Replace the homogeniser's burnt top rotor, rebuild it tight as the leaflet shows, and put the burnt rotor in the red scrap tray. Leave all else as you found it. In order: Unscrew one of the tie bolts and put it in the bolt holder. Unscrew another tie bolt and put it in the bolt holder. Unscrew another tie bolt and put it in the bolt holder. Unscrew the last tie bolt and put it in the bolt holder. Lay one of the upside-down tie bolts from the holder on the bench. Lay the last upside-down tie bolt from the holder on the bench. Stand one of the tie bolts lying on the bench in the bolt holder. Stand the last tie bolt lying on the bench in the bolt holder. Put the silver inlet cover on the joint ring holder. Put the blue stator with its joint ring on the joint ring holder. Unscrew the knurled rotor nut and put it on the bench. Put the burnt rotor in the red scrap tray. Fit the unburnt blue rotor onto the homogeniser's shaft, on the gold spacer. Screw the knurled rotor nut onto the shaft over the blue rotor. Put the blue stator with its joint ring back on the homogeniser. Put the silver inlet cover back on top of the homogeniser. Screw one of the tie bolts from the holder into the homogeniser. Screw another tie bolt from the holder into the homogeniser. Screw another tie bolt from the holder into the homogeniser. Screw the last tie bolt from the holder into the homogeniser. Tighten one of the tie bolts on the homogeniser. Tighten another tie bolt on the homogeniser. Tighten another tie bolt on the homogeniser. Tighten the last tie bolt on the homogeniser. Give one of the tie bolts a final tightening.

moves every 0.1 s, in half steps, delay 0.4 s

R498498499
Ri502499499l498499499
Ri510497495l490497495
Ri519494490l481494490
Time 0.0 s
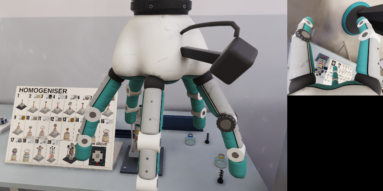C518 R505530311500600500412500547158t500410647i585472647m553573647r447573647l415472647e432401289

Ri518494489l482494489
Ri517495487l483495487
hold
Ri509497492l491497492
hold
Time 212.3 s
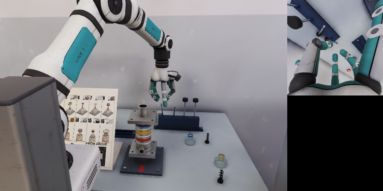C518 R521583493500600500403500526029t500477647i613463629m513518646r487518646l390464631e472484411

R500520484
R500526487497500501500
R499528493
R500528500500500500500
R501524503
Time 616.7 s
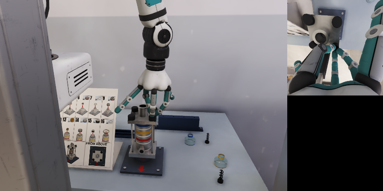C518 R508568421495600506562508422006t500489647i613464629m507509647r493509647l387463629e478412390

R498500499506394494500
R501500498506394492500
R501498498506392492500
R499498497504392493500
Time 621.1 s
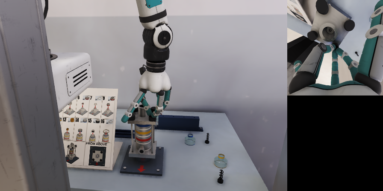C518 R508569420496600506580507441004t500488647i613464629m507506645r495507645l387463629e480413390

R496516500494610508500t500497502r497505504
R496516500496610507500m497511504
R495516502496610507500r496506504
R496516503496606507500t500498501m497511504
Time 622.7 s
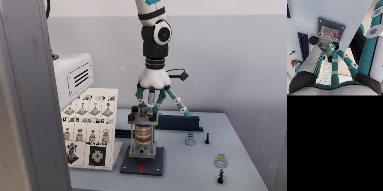C518 R508566421497600503432501426016t500488648i613464629m505518649r489513650l387463629e477412390

R490486515498386499500r501499499
R490490515500386500500r501499499
R489490512499384502500
R490494510499384502500r501500500
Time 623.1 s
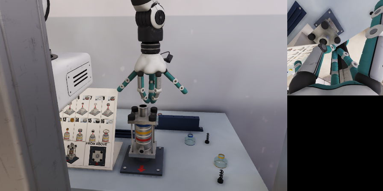C518 R505556423500600500498500400007t500490646i613464629m508509647r492509647l387463629e468406385

R490496510500386500500m499499500r502500500
R490498510498386499500
R490498510497384501500
R489500512497384501500
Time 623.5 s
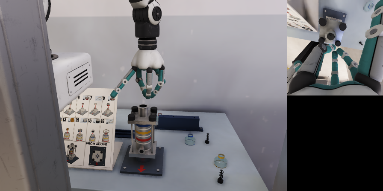C518 R503553426500600499581499441006t500490646i613464629m508509647r492509647l387463629e466406385

R489500512497386501500
R490498510497386501500
R490498510496384503500
R492498511496384503500
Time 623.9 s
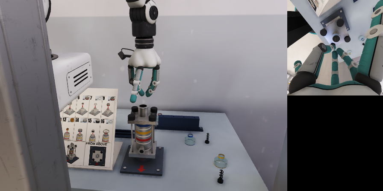C518 R501553429501600499597499522006t500490646i613464629m507509647r493509647l387463629e464406387

R492498511496386503500
R490498510496386503500
R490498510496386503500
R490498510496384503500
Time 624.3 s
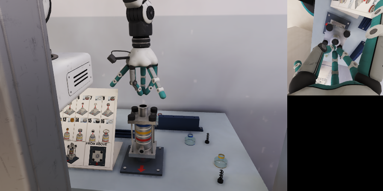C518 R499553432502600497547502588006t500490646i613464629m507508647r493509647l387463629e464406388

R490498510496384503500
R490500510495386504500
R490498510495386504500
R490498510495384504500
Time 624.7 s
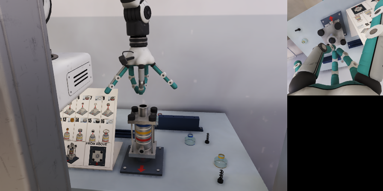C518 R497553435503600496465504594006t500490646i613464629m507508647r493509647l387463629e462406390

R490498510495384504500
R490498510494386503500
R490500510494386503500
R491506509494388506500
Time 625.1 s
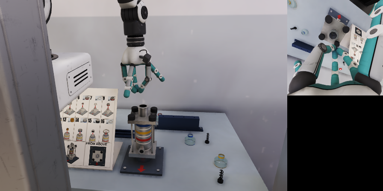C518 R494553437503600495406505535006t500490646i613464629m507508647r493509647l387463629e462406391

R491514509494396506500
R494536506495424504500
R498560504499456502500
R500564500499480502500
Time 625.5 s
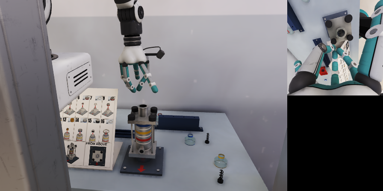C518 R493553440505600494407502462006t500490646i613464629m507508647r493509647l387463629e461407392

R499554497
R499542497
R499532497503504499500
R501520498505538496500
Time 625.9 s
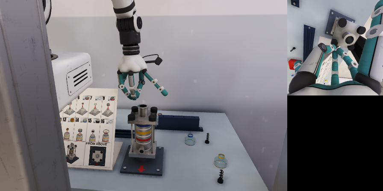C518 R491563441505600494436498423006t500490646i613464629m507508647r493509647l387463629e463411399

R503520499506576494500m498500500
R503518499506596494500m498501500
R503518499505602496500r500503502
R503518499505602496500t500501500
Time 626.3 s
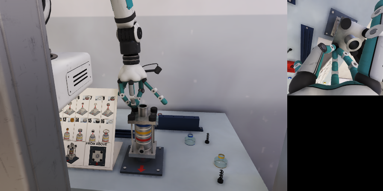C518 R491569441505600494429499430004t500489646i613464629m507508646r494507645l387463629e466416405

R503518499506602494500m497502501r500504502
R503518499504602493500r500505503
R503518499504602493500
R504518497504602493500m497503502r500506503
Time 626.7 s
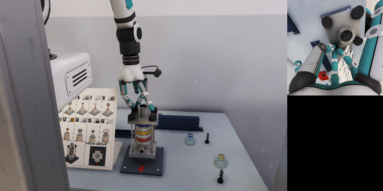C518 R491569441504600494400504493004t500489647i613464629m507507646r494506645l387463629e467416405

R504518497506602494500t500502499r500507503
R504518497506602494500t500503499m496504502
R502518496504602493500r501508504
R502518496503602495500m497505503r501509504
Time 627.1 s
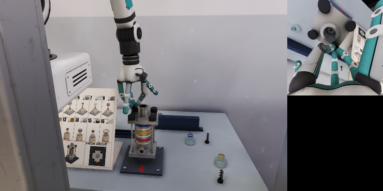C518 R491569441505600494422508563004t500488647i613464629m507507645r494505645l387463629e466416405

R502518496505598496500
R502518496502566496500t500504498r501510503
Rm497506503
Rr501511504
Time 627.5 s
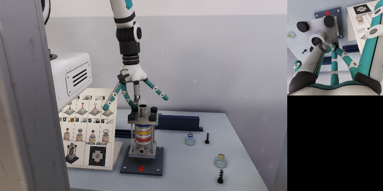C518 R491569441505600494485506599004t500488648i613464629m506507646r493505646l387463629e466416405

Rm498508503
R502516496r502511504
R502500496501502503500t500504497m498509503
R503480495504502505500t500504497m499509503r502512503
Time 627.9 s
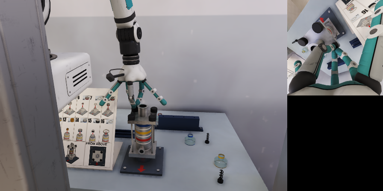C518 R491569441505600494514505599003t500489647i613464629m505506646r493506646l387463629e466416405

R508458493508500506500t500499500m500505501r502509502
R511444483510498507500m501497499r501497498
R526454464508496506500t500497502m500495498r502493497
R539476444508494506500m499495498r501493497
R554494429506492506500r501495498
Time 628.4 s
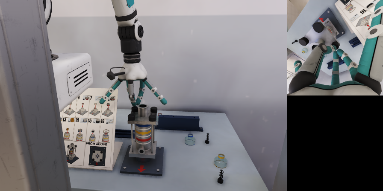C518 R492566441503600496514503599011t500493645i613464629m506514649r493516650l387463629e466414403

R561502424507492504500m499499499
R550516436505492503500
R534532454504494502500
R518542475
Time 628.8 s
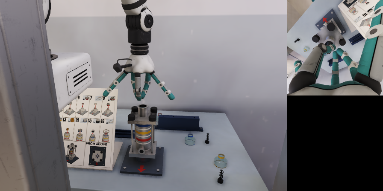C518 R499559431497600503510497599007t500489647i613464629m507509647r493510647l387463629e468408390

R507544490
R499538497
R498532499500504500500
R498518499499540502500
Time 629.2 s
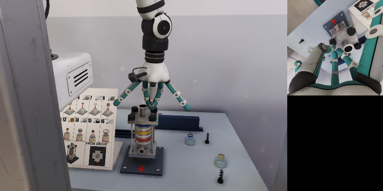C518 R507563421495600507506494600006t500489647i613464629m507508647r493509647l387463629e474409387

R498518499495580504500t500501500
R498518499494602508500m498500500
R498518499494608508500r501498500
R498518499494610508500
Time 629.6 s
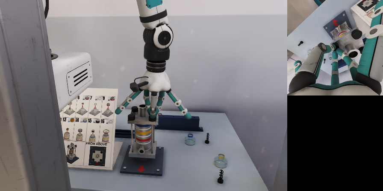C518 R508569421495600507510494599007t500489647i613464629m507508647r493510647l387463629e480413390

R497518501494608508500m497501500
R497518501495608509500t500503499m497502501r502499500
R496518500495608509500m497503501
R496518500494608508500t500504498
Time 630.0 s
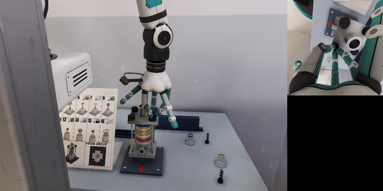C518 R508569421496600506581500559006t500488647i613464629m508507646r493509647l387463629e480413390

R495518502494608508500m497504501
R496518503495608509500t500505497m497505501
R496518503495610509500t500506497m497506502r503501500
R496518503495610509500
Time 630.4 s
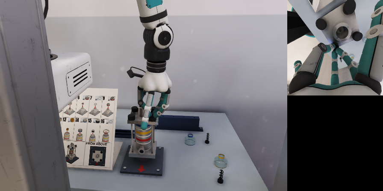C518 R508569420496600507600505494006t500487648i613464629m507506646r493507646l387463629e480413390

R498518504496608507500t500507496m497507502r504501500
R498518504496608507500
R498518504495608509500m497508503
R500518504495608509500t500506497m496508503
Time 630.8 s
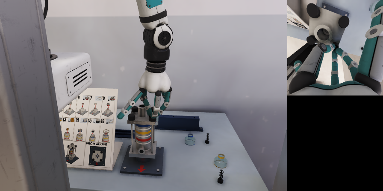C518 R508569420495600506565508425005t500487648i613464629m507506645r493508646l387463629e480413390

R500518504494608506500t500499501r504500500
R499516506494610506500t500497502m497510504r503498500
R498516504496604507500m498511505
R497516501497568505500t500496502m498512505r502494497
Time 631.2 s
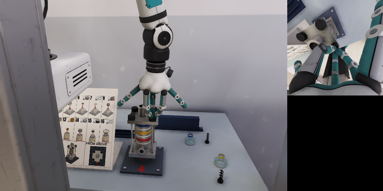C518 R508569420495600506483505402002t500493645i613464629m506505645r494510647l387463629e480414390

R497516501499528502500t500495503m498513505r502494497
Rt500495503m499515505r501493497
Rt500494504m499516506r501491497
R497514501t500493504m499516506r501490496
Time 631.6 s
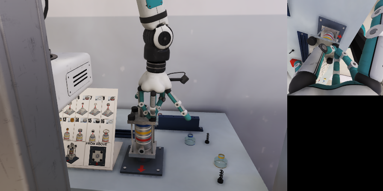C518 R508569420495600506427501432003t500493645i613464629m505504645r497515649l387463629e480414390

R497496501498492499500t500492504m499517506r500489495
R497476501495478497500t500491504m499518506r500488495
R496454503494454494500t500495502m501508503r499493497
R493442501493430492500t500502499m501493498r500501500
R489456499495410493500t500504498m501490496
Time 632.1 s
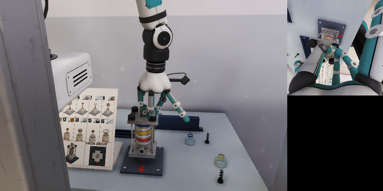C518 R508569420496600506424501436004t500492645i613464629m505505645r496515649l387463629e479413390

R489478499498396495500t500504498m500493497
R491494500501392498500m499496498
R490498501501392498500
R487500500498392499500
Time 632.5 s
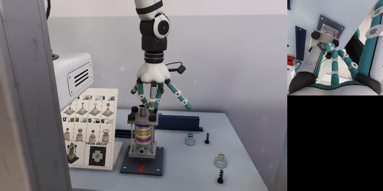C518 R507560421500600501455501411009t500486648i613464629m507514649r494507646l387463629e471408386

R488500498499392497500
R489500499501392498500
R488500501501392498500
R488500501499392497500
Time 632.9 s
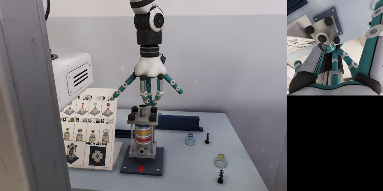C518 R505558421501600501532500405006t500489646i613464629m507510647r494508646l387463629e469407386

R488500501497392496500
R488498501497392496500
R489498499499394497500
R489500499499394497500
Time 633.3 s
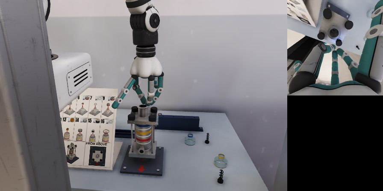C518 R502558421502600502591499458006t500489646i613464629m507510647r493508646l387463629e467406385

R488500498497392496500
R487500500497392496500
R488500501497392496500
R488500501496392495500
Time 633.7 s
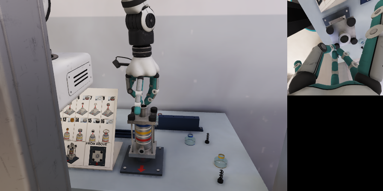C518 R500558422503600503594496535006t500489646i613464629m507510647r493508646l387463629e466406385

R489498499496390495500
R487498500496388495500
R487500500497388496500
R488500501496386495500
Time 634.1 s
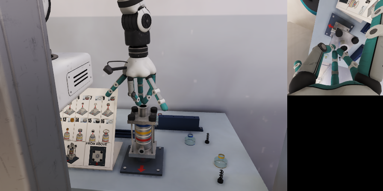C518 R497559422504600503540496592006t500489646i613464629m507510647r493508646l387463629e465405385

R489498499496386495500
R488498501496388495500
R487500500497388494500
R487500500497386494500
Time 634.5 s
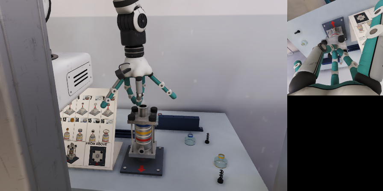C518 R494559422504600504460498591006t500489646i613464629m507510647r493508646l387463629e463405385

R488500498494388494500
R489504499494392494500
R491520500496404495500
R493536501497424496500
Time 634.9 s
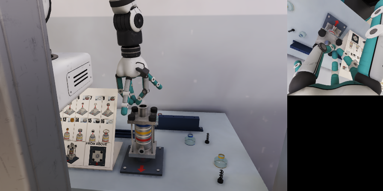C518 R492559423505600504405504531006t500489646i613464629m507510647r493508646l387463629e461404385

R496544500499456497500
R498542499499482497500
R501536498
R501528498502514501500
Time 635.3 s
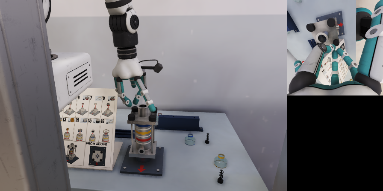C518 R490560423506600505407507464006t500489646i613464629m507510647r493508646l387463629e462405387

R503520499505552503500
R504518500507586504500t500501499
R504518500506602506500t500503498i497501503m499501500r502501500l502501502
R504518500506604506500t500503499i495502504l504502504
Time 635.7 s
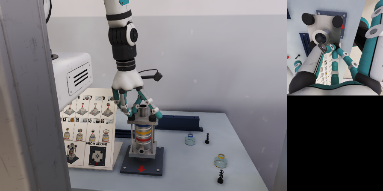C518 R489569423506600504416508446004t500489646i613464629m506507645r493506645l387463629e467410395

R503518499506604506500i495502504l505502504
R503518499506606506500i496501503l504501504
R501518498505606507500i495501504l503501503
R499518497507604508500i495501504l505501503
